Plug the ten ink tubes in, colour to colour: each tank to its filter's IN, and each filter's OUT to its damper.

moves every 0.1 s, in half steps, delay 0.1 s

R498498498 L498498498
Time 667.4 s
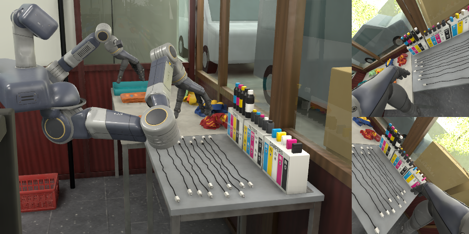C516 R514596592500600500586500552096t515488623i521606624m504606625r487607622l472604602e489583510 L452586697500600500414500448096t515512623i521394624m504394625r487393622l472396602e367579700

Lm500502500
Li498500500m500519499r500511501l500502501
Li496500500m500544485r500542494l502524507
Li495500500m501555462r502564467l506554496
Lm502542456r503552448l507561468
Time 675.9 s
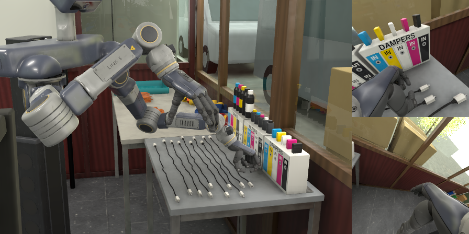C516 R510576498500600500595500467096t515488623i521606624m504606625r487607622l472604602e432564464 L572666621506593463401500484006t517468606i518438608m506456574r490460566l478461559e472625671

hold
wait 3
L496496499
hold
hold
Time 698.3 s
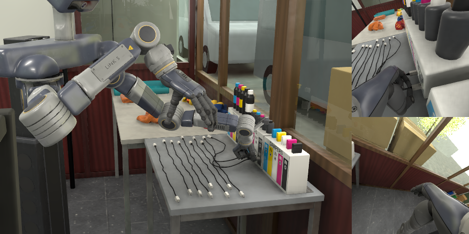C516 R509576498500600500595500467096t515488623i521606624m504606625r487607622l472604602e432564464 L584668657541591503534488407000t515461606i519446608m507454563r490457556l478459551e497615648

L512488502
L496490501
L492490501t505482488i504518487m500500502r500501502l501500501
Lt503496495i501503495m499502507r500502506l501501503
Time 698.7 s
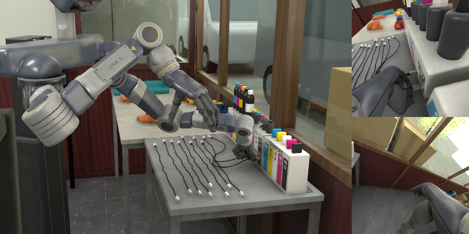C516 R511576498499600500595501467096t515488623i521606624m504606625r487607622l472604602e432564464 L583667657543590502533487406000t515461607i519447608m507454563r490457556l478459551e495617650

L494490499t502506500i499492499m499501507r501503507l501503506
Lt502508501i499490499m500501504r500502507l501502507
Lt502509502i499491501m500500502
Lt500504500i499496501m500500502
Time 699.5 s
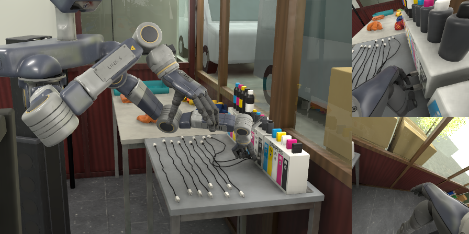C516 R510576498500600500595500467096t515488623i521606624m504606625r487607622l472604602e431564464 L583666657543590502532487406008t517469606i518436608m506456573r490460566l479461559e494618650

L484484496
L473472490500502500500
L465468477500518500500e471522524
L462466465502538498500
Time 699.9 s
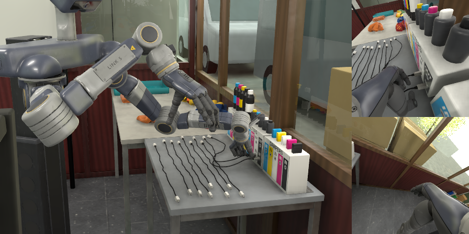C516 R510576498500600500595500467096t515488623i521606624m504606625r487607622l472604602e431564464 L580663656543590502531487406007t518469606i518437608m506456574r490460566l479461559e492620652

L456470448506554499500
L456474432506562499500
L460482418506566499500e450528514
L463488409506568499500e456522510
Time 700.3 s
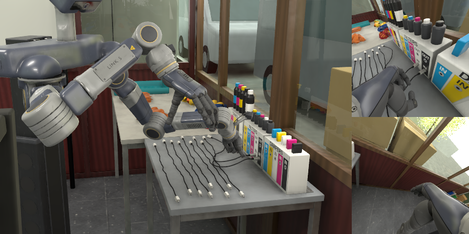C516 R510576498500600500595500467096t515488623i521606624m504606625r487607622l472604602e432564464 L570656642542590487489491401007t518469606i518437608m506456574r490460566l479461559e480628657

L466498405506568499500e461518507
L470504405506568499500e467516504
L474510408506568499500e475512505
L477518412504568499500e483506508
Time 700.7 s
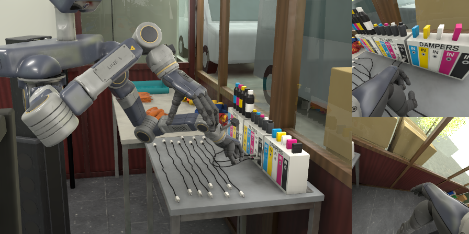C516 R510576498500600500595500467096t515488623i521606624m504606625r487607622l472604602e432564464 L563657620531591472441496419007t518469606i518437608m506456574r490460566l479461559e472632659

L484524423504568499500
L490528434506566499500
L496528453504558499500
L499524474504546501500e507486523
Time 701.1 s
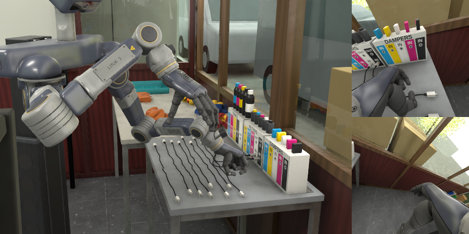C516 R510576498500600500595500467096t515488623i521606624m504606625r487607622l472604602e432564464 L559662603516592465409499458007t518469606i518437608m506456574r490460566l479461559e468633661

L500520488502532500500e509484521
L502514496500522498500
L500510498
L500506502500502500500
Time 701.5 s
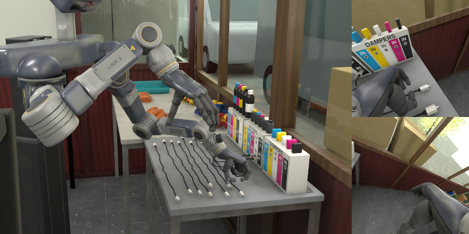C516 R510576498500600500595500467096t515488623i521606624m504606625r487607622l472604602e432564464 L559666600508593463402500478007t518469606i518437608m506456574r490460566l479461559e469630665

hold
hold
hold
L502514482500502500500
L506530467500504500500
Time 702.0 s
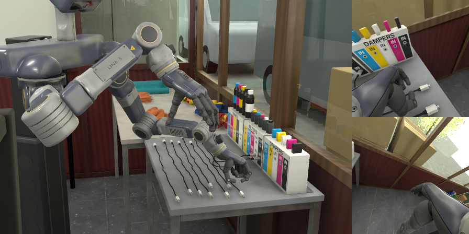C516 R510576498500600500595500467096t515488623i521606624m504606625r487607622l472604602e432564464 L560667601508593463402500479007t518469606i518437608m506456574r490460566l479461559e469630665

L503532474
L501528490500502500500t500496500i501504500
L498522498i501505500
L496516499500500500500t500496500i501505500
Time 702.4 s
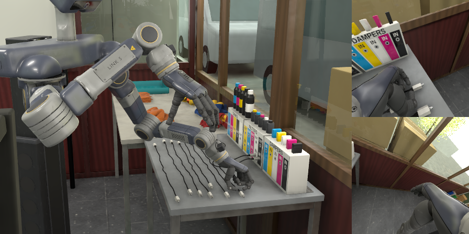C516 R510576498500600500595500467096t515488623i521606624m504606625r487607622l472604602e432564464 L561674596507593463402500481006t518468606i518438608m506456574r490460566l479461559e471631662

L498508502i500505500
Lt500498500i500505500
Li500505500
Lt500502499i500501499
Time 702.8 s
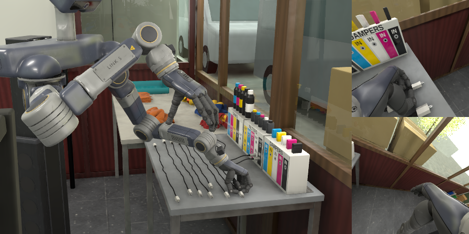C516 R510576498500600500595500467096t515488623i521606624m504606625r487607622l472604602e432564464 L561676595507593463402500482000t518465607i519444608m506456574r490460566l479461559e471631661

Lt501492494i502509494m500500499r500500498l500500499
Lt502482488i504516487m500500497r500500497l501500497
Lt502480488i504517487
Lt502486493i503513493m500500497r500500497l501499497
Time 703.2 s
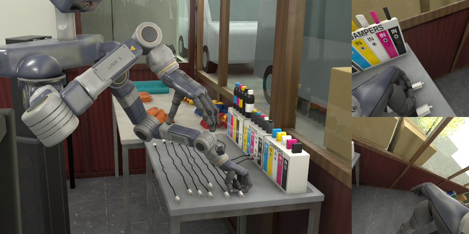C516 R510576498500600500595500467096t515488623i521606624m504606625r487607622l472604602e432564464 L561676595507593463402500481000t518463605i519447606m506456573r490460565l479461558e471631661

Lt501490496i502509496m500500497r500500497l501499497
L498496502m500500497
L502480502t501489494i502511494m500500497r500500497l500500498
L505460509498494500500
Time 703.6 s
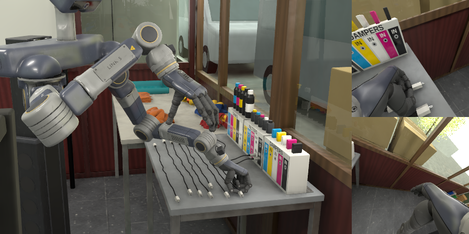C516 R510576498500600500595500467096t515488623i521606624m504606625r487607622l472604602e432564464 L561676596507593463402500481000t517463605i519447607m507456569r490460561l479460555e471631661

L507438523494478503500m500500497r500499497l500500498e513490508
L507426543489460509500e511492506
L505422573487448510500t502487493i502512493m500500497r500499498l500499498e501496506
L500428597485442510500t503484491i503514490r500499499e493500509
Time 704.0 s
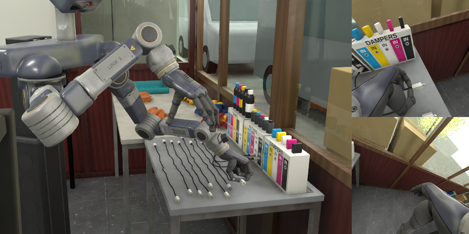C516 R510576498500600500595500467096t515488623i521606624m504606625r487607622l472604602e432564464 L563664600510591460406496466000t517463605i520447607m507456566r490460558l479460552e472630663

L497442615483440510500t503482489i503517488m500499498r500499499l500499499e486500514
L494458622485444510500t503479487i504518487l500499499e484500514
L491474628485446510500t504477485i505520485r499499499e482500514
L491484628485448510500t504476483i505522482r499499499e484500514
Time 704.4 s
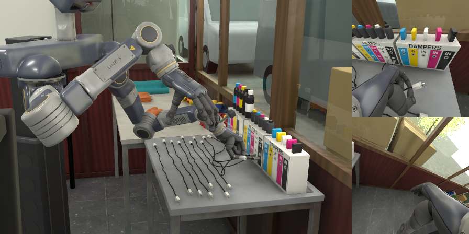C516 R510576498500600500595500467096t515488623i521606624m504606625r487607622l472604602e432564464 L563651624522587457430483431000t517462605i519448607m507455563r490459557l478459551e469630665

L493496630487450510500t505476483r499498499e488498515
L495504630487450510500t504478485i505521484e494494515
L497514629487446510500t504481488i504518488m500499499r500499499e498492514
L500524625487444510500t503485491i503514491m500499498r500499498l500499499e506488515
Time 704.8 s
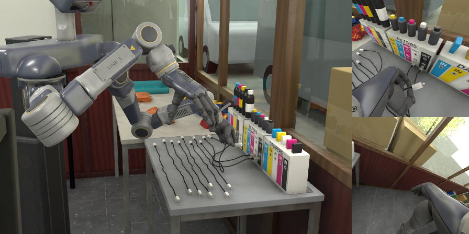C516 R510576498500600500595500467096t515488623i521606624m504606625r487607622l472604602e432564464 L562649652532584457463470412000t517462605i519448607m507455563r490457556l478458551e465630669

L507536618485442510500t502488494i502512493r500499499e519486512
L513546604485440510500t503486493i503513492e529482510
L516546577487446508500t503486492m500500501r500500501l500500501
L518542551489456507500t503483490i503516489
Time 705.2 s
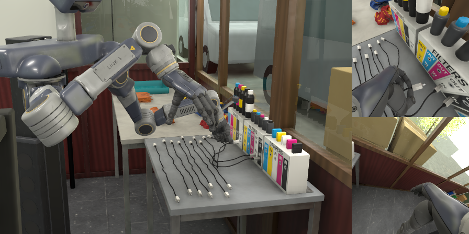C516 R510576498500600500595500467096t515488623i521606624m504606625r487607622l472604602e432564464 L564656676542583463500459409000t517463606i519448608m507454561r490456555l478457550e469627671

L518536529493474505500t504481488i504518487l501501501
L516528514t504479486i505519485
L509516505
L502506502t504481488i504517487
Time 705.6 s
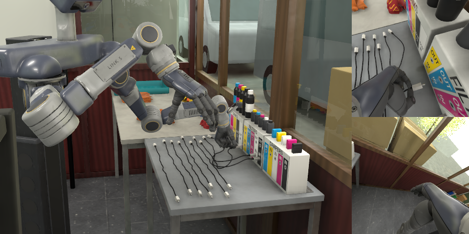C516 R510576499500600500595500467096t515488623i521606624m504606625r487607622l472604602e432564464 L569665686547583469527453416000t517462606i519448608m507454562r490456556l478458551e475624671

Lt503486492i503513491m500500499r500500499l500499499
Lt503487493i503512492
Lm500501500
Ll500501501
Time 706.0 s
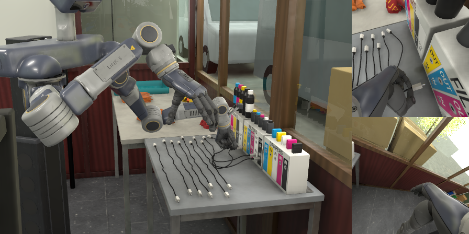C516 R510576499500600500595500467096t515488623i521606624m504606625r487607622l472604602e432564464 L569666687547583469526453416000t517463606i519448608m507454562r490456555l478458550e475624671

L500500500500500502500
L512504504496500514500
L525506507495502526500
L524502505496502518500t503485492i503513491r500500501l501500500
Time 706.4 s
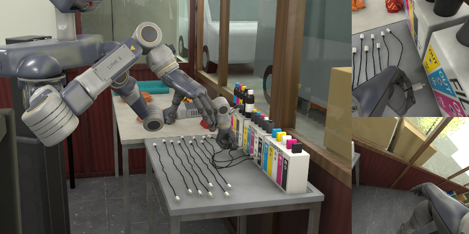C516 R510576499500600500595500467096t515488623i521606624m504606625r487607622l472604602e432564464 L570667687543584468528454416000t517463606i519448608m507455562r490456555l477458551e478621671

L516498502499500506500
L510496501t503486492
L510494501t503487493i503512492
L512494502501498492500
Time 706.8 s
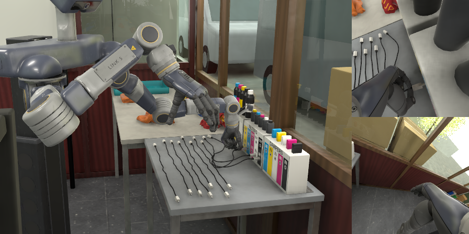C516 R510576499500600500595500467096t515488623i521606624m504606625r487607622l472604602e432564464 L574668688536587466532455417000t517463606i519448608m507455562r490457556l478458551e487615671

L516490502502494488500t503484491i503514490
L514490502501496490500t504482489i504517488
Lt505480487i505519486
L510496499t505478485i505521484
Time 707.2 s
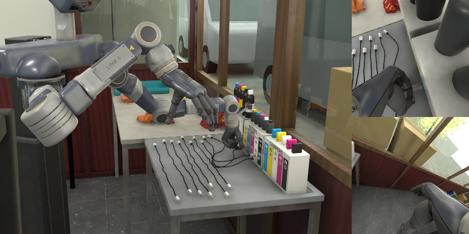C516 R510576498500600500595500467096t515488623i521606624m504606625r487607622l472604602e432564464 L576667688541586468532454417000t516462606i519447608m507455562r490457556l478458551e486615670

Lt506476482i506523481
Lt506475481i506523480
hold
L510492501
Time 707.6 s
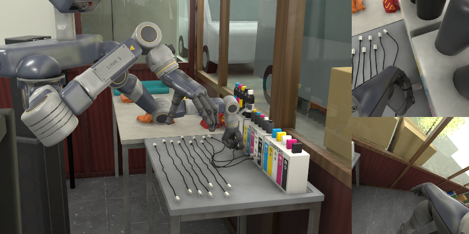C516 R510576498500600500595500467096t515488623i521606624m504606625r487607622l472604602e432564464 L576667688541585468532454417000t515462606i519447608m507455562r490457556l478458551e486615670

L512492502501500496500
L516492500503498492500
L520490499503498490500
L522490499502498488500
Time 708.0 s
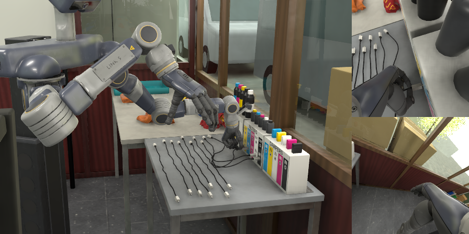C516 R510576498500600500595500467096t515488623i521606624m504606625r487607622l472604602e432564464 L576667688542585469533454418000t515461606i519447608m507455562r490457556l478458551e486616670

L526488499502498488500
L528488502503500490500
L528488500
L528486500
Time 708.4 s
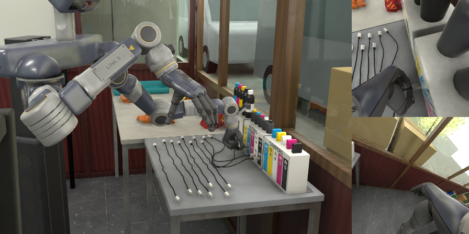C516 R510576498500600500595500467096t515488623i521606624m504606625r487607622l472604602e432564464 L578668688547583471533453418000t515461606i519447608m507455562r490457556l478458551e485617670

L532486500501502494500
hold
hold
hold
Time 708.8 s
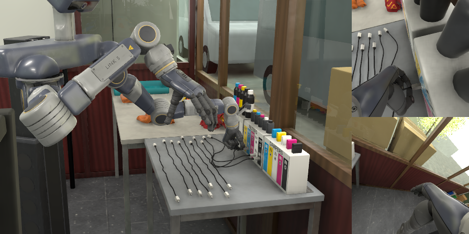C516 R509576498500600500595500467096t515488623i521606624m504606625r487607622l472604602e432564464 L578667688547583471533453418000t515460605i519446607m507455562r490457556l478458551e486616669

L512488500
L496488499t507477483i506525482m500500501e480510512
L492490499t505484489i504518488m500500503r500501502l500501501
Lt503497496i501504496m500502507r500501503l501502506
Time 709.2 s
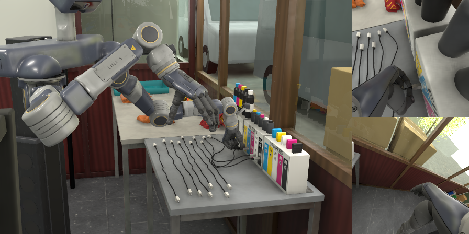C516 R511576499499600500595500467096t515488623i521606624m504606625r487607622l472604602e432564464 L578667688548583471532452418000t515460606i519446608m507455563r490457556l478458551e484618670

Lt502507501i499493500m500502507r500503508l501502505
Lt502509502i499491500m499501508
Lt502509503i499491500l500500502
Lt501504500i500495500m500499504r500500502l500500502
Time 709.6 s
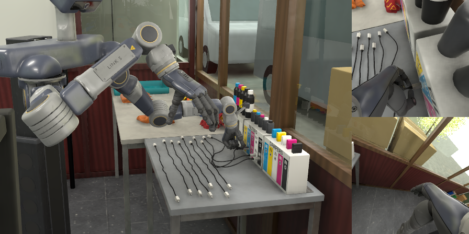C516 R510576498500600500595500467096t515488623i521606624m504606625r487607622l472604602e432564464 L577666688548582471531452418004t517467607i518439608m506457571r490460564l479461556e483618671

Li500499500r500500502
Li500501500l500500502
hold
L494496499i500501500
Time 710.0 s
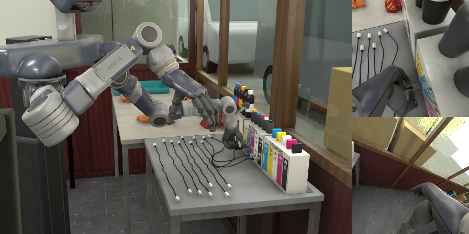C516 R510576499500600500595500467096t515488623i521606624m504606625r487607622l472604602e432564464 L577666688548582471531453418008t518469606i518436608m507456574r490460566l478461558e483618671

L484486498l501500501
L472476496500502500500
L466470483504516497500
L462470469509532495500
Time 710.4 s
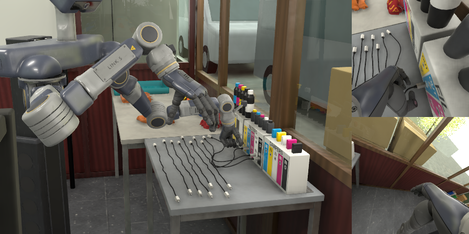C516 R510576499500600500595500467096t515488623i521606624m504606625r487607622l472604602e432564464 L573663687548582470529453417007t518469606i518437608m507456574r490460566l479461559e480620672

L458472448513546492500
L459476430515554490500
L459480412515558490500e443534487
L463486400515560490500e447530485
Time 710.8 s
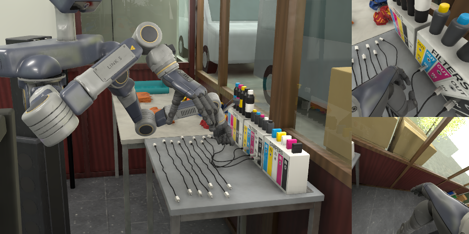C516 R510576499500600500595500467096t515488623i521606624m504606625r487607622l472604602e432564464 L566658677543583464500460408007t518469606i518437608m507456574r490460566l479461559e468628670

L466492393515560490500e452528478
L466498389515558490500e459526473
L468502387515558490500e463522471
L472508387515558490500e469518474
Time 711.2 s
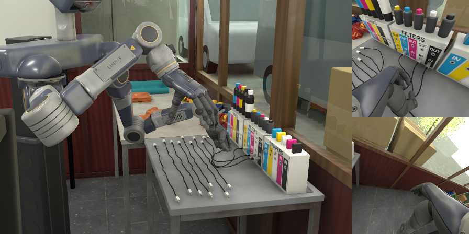C516 R510576498500600500595500467096t515488623i521606624m504606625r487607622l472604602e432564464 L556656650529586457452475416007t518469606i518437608m507456574r490460566l479461559e457634666

L478512392515558490500e477514479
L481516399517558490500e484510486
L485520411515560490500e489504494
L489524426515558490500e494500503
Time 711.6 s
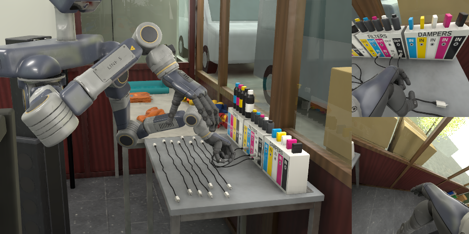C516 R510576498500600500595500467096t515488623i521606624m504606625r487607622l472604602e432564464 L552660627517589459418489443007t518469606i518437608m507456574r490460566l479461559e452637661

L493524449513550492500e500496512
L496522467511540493500e504492517
L498518484507528495500e504492517
L501514494504518497500
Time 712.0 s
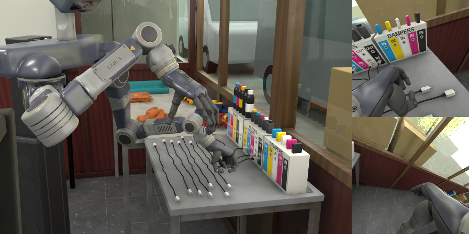C516 R510576498500600500595500467096t515488623i521606624m504606625r487607622l472604602e432564464 L550665617508593463403498474007t518469606i518437608m507456574r490460566l479461559e451637663

L500508498
L498504498
hold
hold
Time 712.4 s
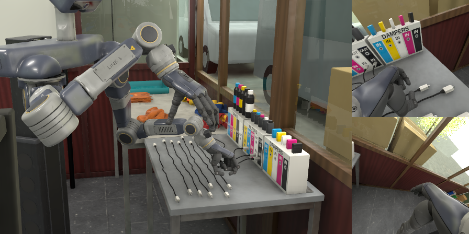C516 R510576498500600500595500467096t515488623i521606624m504606625r487607622l472604602e432564464 L550667616507593464402500480007t518469606i518437608m507456574r490460566l479461559e452636664

hold
Le506492515
L500498502500502498500e517476542
L500498502e527462560
L498500504500500500500e532456563
